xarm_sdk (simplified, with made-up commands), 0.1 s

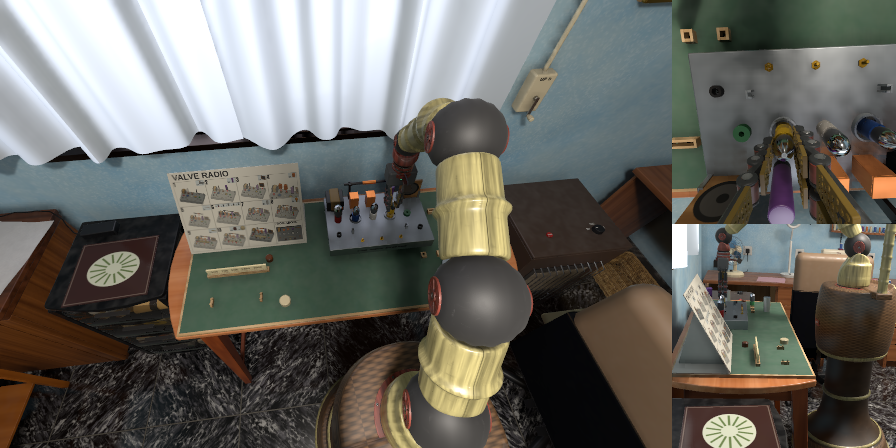R 655 -180 134, 0 0 -100, 11 99 0, 23. Base. Camera 50 172 959, 56 -13 -82, -23 -97 0
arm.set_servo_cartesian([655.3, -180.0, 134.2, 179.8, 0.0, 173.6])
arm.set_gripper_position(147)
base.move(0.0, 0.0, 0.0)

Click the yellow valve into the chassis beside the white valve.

arm.set_servo_cartesian([655.4, -180.3, 131.4, 179.8, 0.0, 173.6])
arm.set_gripper_position(98)
base.move(-0.1, 0.0, 0.0)
